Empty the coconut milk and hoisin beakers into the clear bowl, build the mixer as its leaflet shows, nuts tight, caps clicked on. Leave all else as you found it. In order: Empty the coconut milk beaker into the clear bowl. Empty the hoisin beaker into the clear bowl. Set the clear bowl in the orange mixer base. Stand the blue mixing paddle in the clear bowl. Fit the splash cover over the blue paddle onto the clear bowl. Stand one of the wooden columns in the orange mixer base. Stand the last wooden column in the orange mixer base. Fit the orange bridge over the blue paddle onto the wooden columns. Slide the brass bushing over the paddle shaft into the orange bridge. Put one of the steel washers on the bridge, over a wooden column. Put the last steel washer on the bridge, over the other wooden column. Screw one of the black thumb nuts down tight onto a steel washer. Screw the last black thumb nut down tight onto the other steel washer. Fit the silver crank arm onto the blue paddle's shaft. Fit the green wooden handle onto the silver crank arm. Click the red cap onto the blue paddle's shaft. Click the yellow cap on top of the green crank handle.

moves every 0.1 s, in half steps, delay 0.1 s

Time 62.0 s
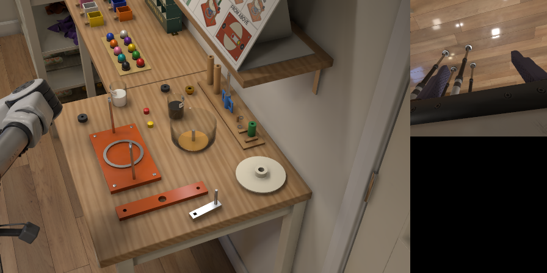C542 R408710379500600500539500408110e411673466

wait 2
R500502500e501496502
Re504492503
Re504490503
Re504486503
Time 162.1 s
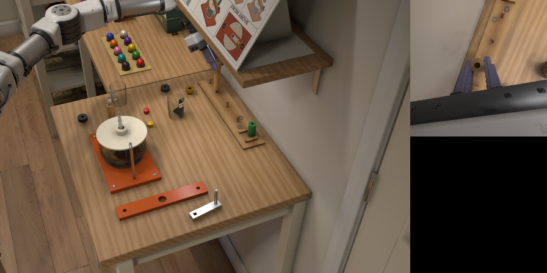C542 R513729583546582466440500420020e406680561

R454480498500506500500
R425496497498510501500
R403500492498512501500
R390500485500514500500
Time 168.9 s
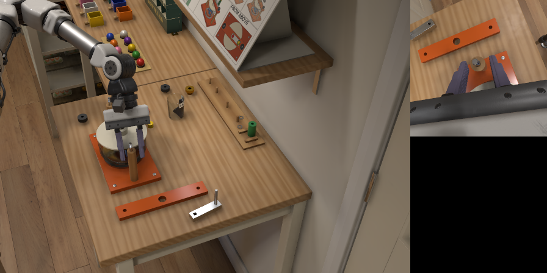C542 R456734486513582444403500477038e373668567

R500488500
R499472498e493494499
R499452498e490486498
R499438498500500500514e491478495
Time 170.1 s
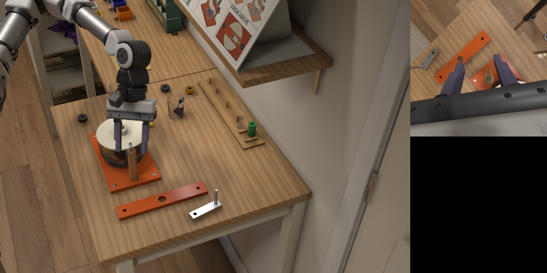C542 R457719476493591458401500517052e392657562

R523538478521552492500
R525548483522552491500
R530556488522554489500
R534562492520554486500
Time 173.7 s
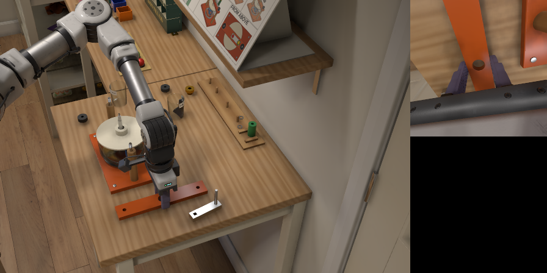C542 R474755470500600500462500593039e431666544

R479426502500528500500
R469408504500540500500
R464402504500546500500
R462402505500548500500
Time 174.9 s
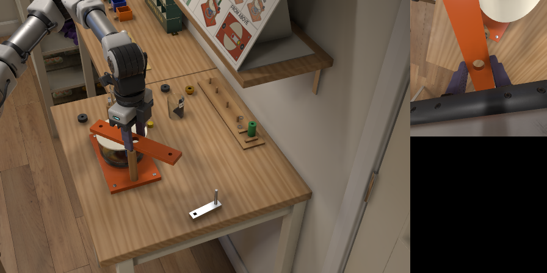C542 R459712480500600500553499585039e411657555

R492488557500548500500e449508523
R495496563500548500500
R495500567500548500500
R497502566500544500500
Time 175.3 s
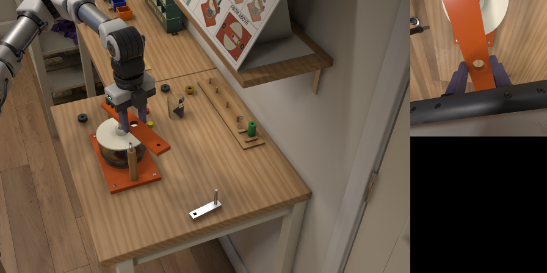C542 R458710492501600500579500561039e401660560

R498504559500540500500
R498508541501528502500
R498508523503516501500
R500504509
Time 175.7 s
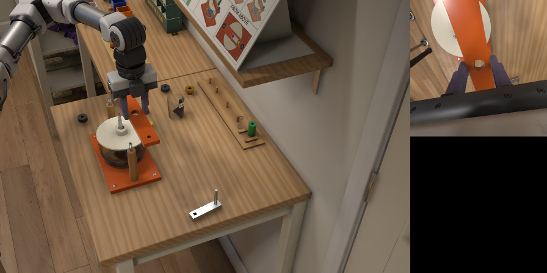C542 R458711503500600500592500540039e393667564

hold
hold
R493500504
R484500508
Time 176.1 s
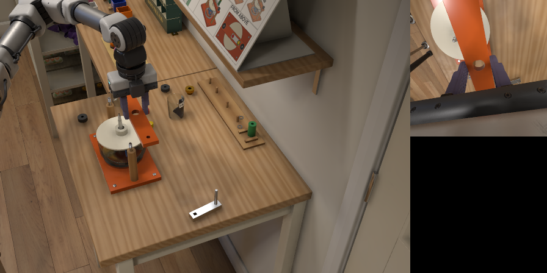C542 R458712504500600500592500538039e392667564

R471502514
R460504519
R457504521
R460504519498500501500e445494505
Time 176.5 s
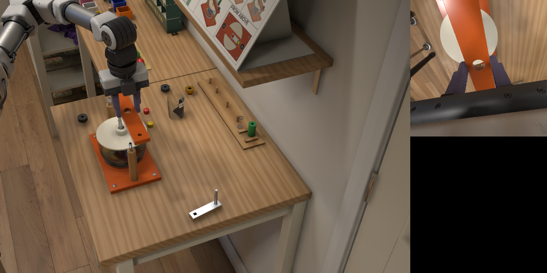C542 R451713507501600500592499538039e386669566

R469504515e453482500
R480502510e466480499
R491508504e484490499
R498516501
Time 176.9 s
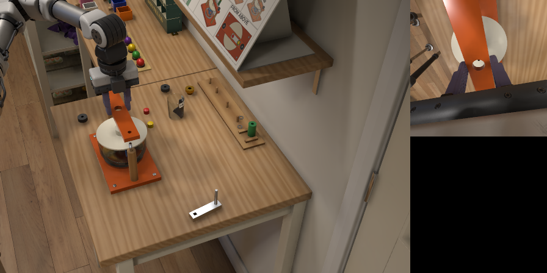C542 R446714510500600500592500538039e376667566

R501524502
R500526500
R500520500
R500514500
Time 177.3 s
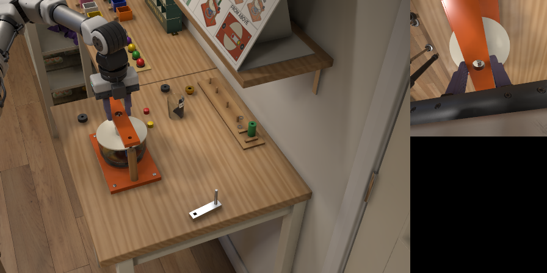C542 R446719510500600499592500538039e376668567

R500516500
R500520500
R500520500
R500516500
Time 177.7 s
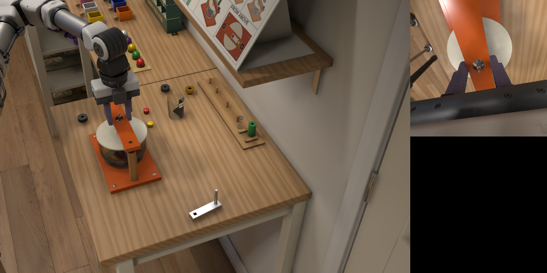C542 R446723510500600500592500538039e376670567

R500508500
hold
hold
hold
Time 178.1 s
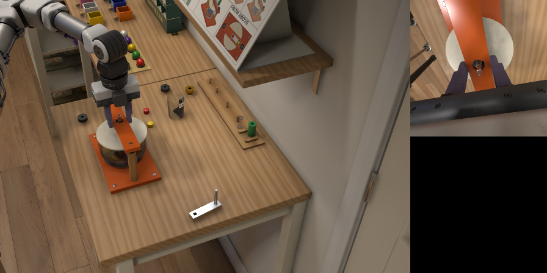C542 R446724510501600499592500538040e375672567

R501504502
R501508502
R500512500
R500514500503500501500
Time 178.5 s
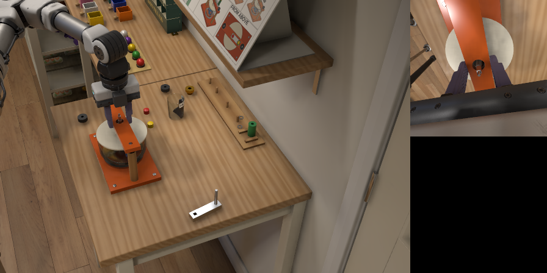C542 R446725510501600499592500538039e375672567

hold
hold
R500510500
R500506500500500500500
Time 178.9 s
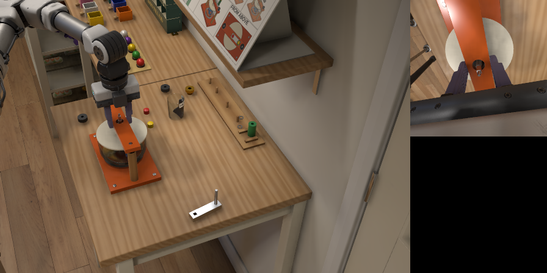C542 R446725510501600499592500538039e375671567

R499502498
R499498498
R501498497502500499500
R501502497504500500500
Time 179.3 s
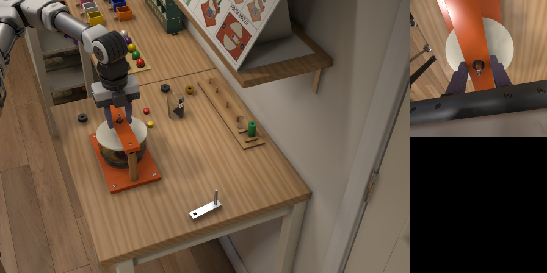C542 R446725510501600500592499538039e375671567

R500504500505500502500
R500506500506500504500
R500506500
R499504498503500501500
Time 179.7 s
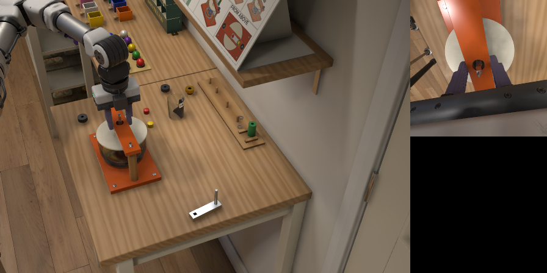C542 R446726510499600504592499538039e378670567

R499502498
R500502500500500500500
hold
hold
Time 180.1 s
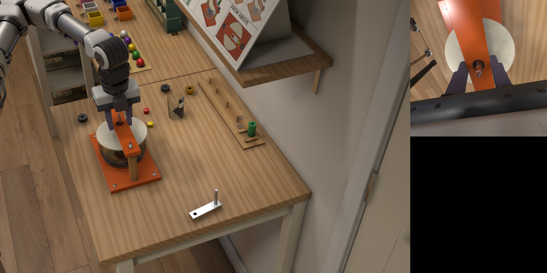C542 R446726510499600505592499538039e379669567

R500504500500500500512
hold
hold
hold
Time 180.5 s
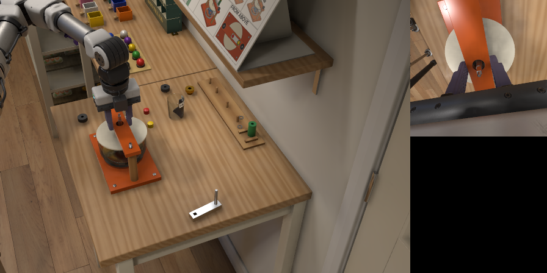C542 R446726510499600505592499538039e379669567

hold
R500500500
hold
hold
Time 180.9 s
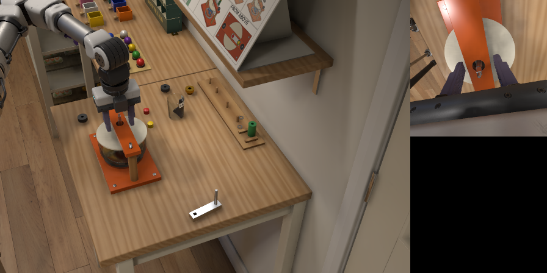C542 R446727510499600505592499538051e379669567

R500486500
R500472500
R500450500
R500436500500500500494
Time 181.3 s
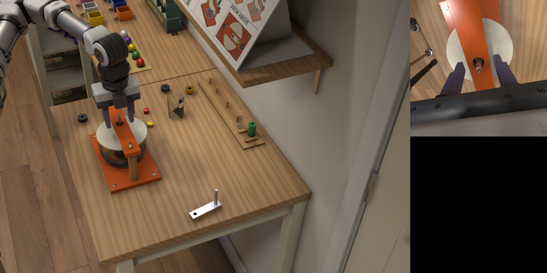C542 R446723510499600505592499538051e378668567

R500440500
R502458504500498500500
R506486522500494500500
R509506542500490500500
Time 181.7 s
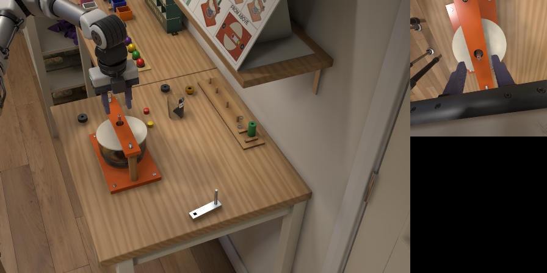C542 R446712511499600505592499539045e378662566

R516524568498486501500
R522532587498482501500
R525536597500478500500
R525536601499476498500
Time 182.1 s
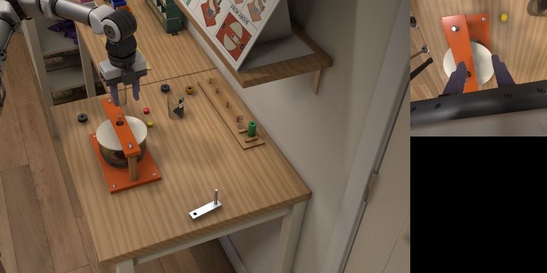C542 R450717526498600503587500549045e373666566

R528538602499474498500
R529542600499472498500
R533546595501466497500
R539550592501460497500
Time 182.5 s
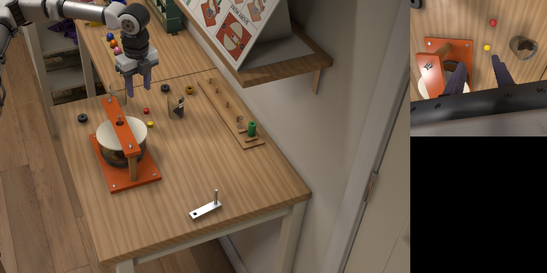C542 R456725546498600502576500565045e370671567

R548552588501460497500
R556552582499460498500
R565548577499464498500
R573542576501468497500
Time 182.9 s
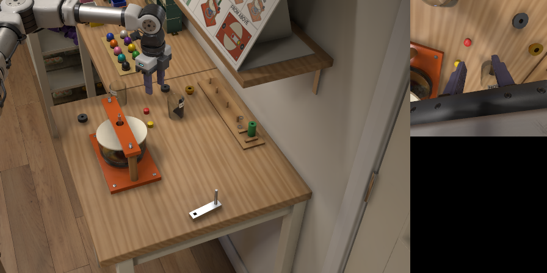C542 R467736564498600500554501584045e376677568

R577538571501472497500
R575536568501474497500
R569532560501478497500
R558526550503482496500
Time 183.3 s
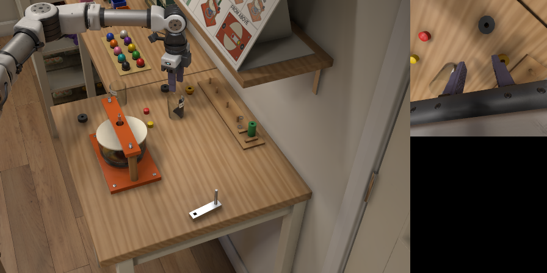C542 R482745579499600499536501593045e391681566

R541516533503488496500
R526510521501494497500
R515504508
R505502502502498499500
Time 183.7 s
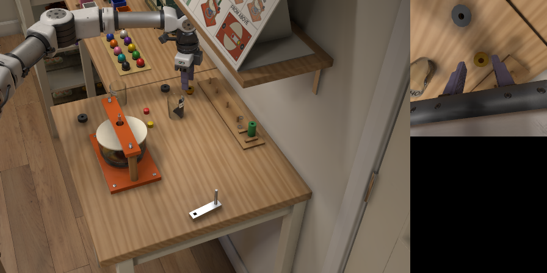C542 R489748586500600500529500596045e402684563

hold
hold
R504510500
R505522502
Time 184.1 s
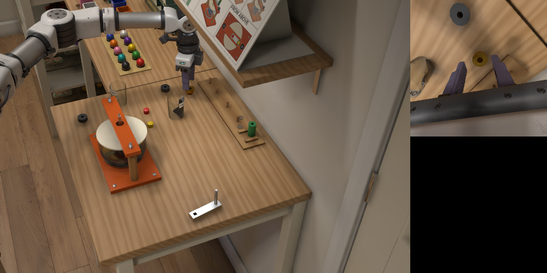C542 R490748586501600501528499596045e402684563

R504528500
R501524502500500500460
R501516502500500500460
R501508502500500500460
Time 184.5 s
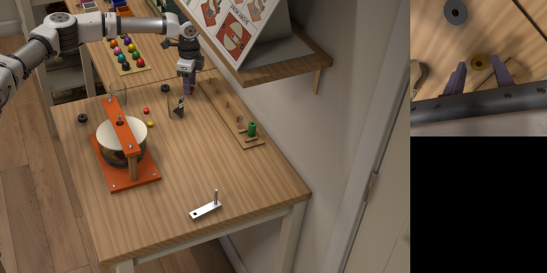C542 R491753586500600500528500596045e403686562

hold
hold
R499500498500500500465
hold
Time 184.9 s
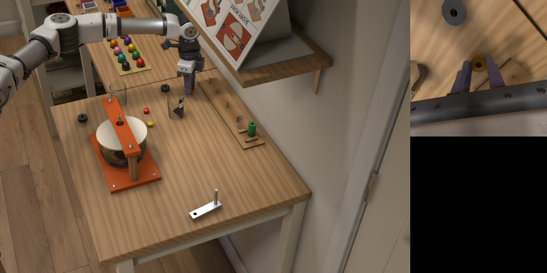C542 R491754586500600500528499596027e403687562

hold
hold
R497488499
R493478495
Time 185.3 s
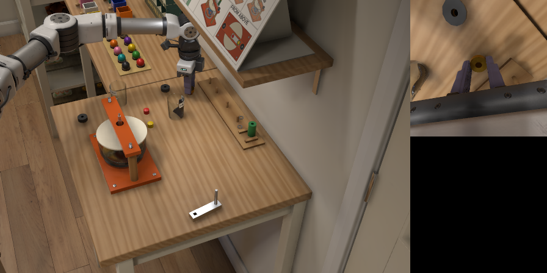C542 R491754586500600500528500596027e403687562

R477468485e469494510
R457466472e448492517
R438464459e426480521
R424460450e413474518
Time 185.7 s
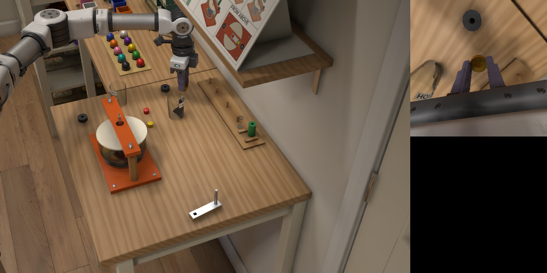C542 R484747582501600501528499596027e397685565

R420456446e413478514
R424450444
R427448442
R431442440
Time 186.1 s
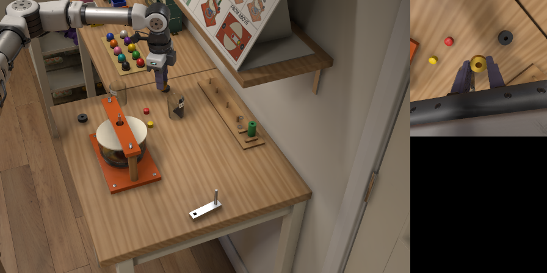C542 R468738570501600501528498596027e379680568

R434438439
R442436435
R447440428
R454446420
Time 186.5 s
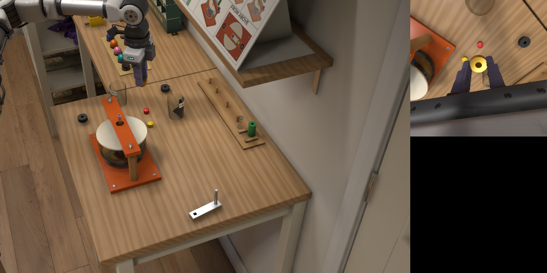C542 R455725558501600501528498596027e365673567

R463454411
R473460404
R479466399
R485472396
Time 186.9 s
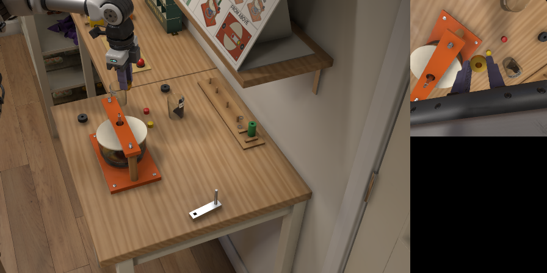C542 R447715539501600501528498596027e361667566

R487474397
R490476402
R492480415
R494486434
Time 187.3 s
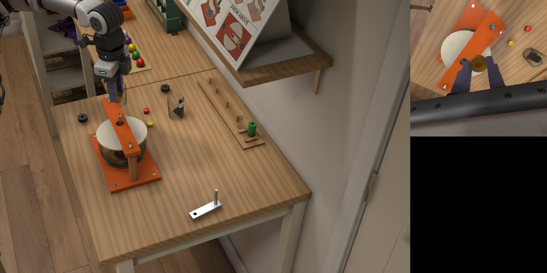C542 R444710519501600501528498596027e366661565

R495494458
R498500477
hold
R501502497
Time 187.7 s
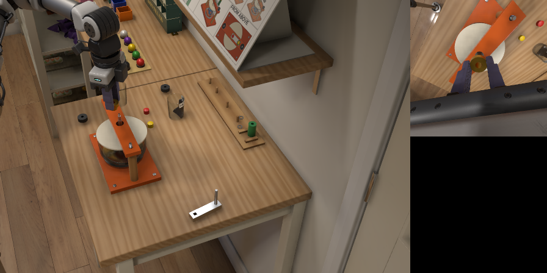C542 R443709511501600501528499596027e370658564

hold
hold
R506502499
R513506498
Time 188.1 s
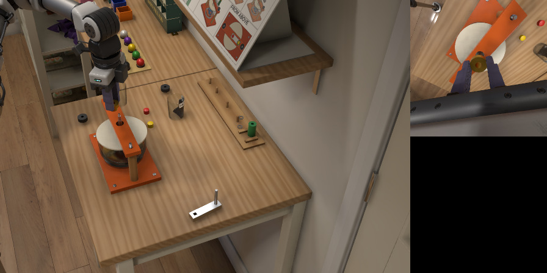C542 R443710511501600501528499596027e370658565

R517508498
R515508499
R509506500
R503506501
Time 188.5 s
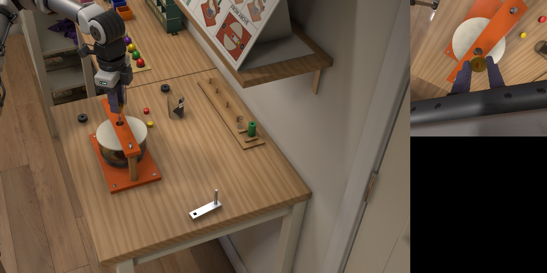C542 R446711510501600500528499596027e373658565

R500508500
R500512500
R500514500498500501500
R500512500
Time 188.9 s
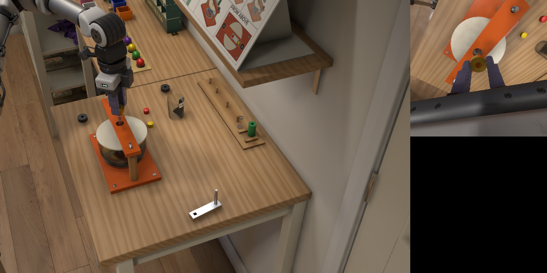C542 R446713510501600500528499596027e374659565

R500510500
R500508500
hold
hold
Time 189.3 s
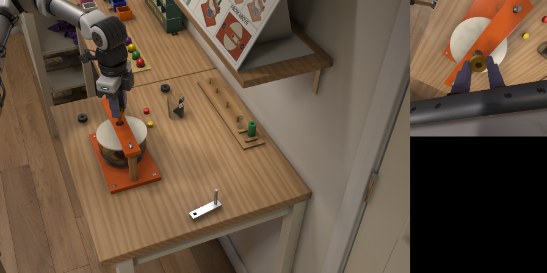C542 R446715510501600500528500596027e374660565

hold
R499508498e503508501
R499516498e504514503
R500518500
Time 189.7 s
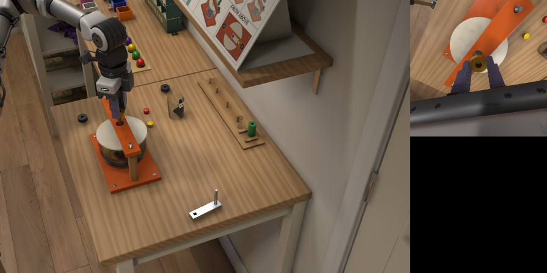C542 R446717510501600500528500596027e374660565

R500514500502500499500
R498508501
hold
hold
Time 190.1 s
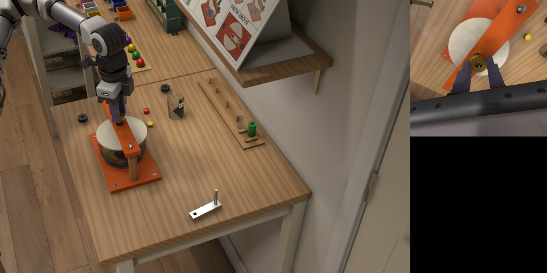C542 R446719510501600501528499596027e374662566

hold
R502502499
R501504497499500503500
R499506498
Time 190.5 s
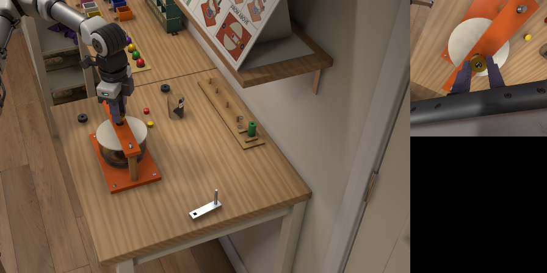C542 R446719510501600500528499596027e374662566

R500508500
R500510500
R500508500
R500504500
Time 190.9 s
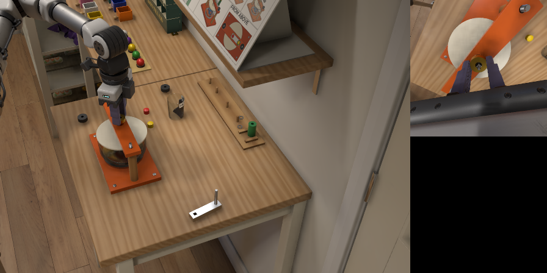C542 R446721510500600500528500596027e375663566

hold
hold
R500506500
R500510500499500498500
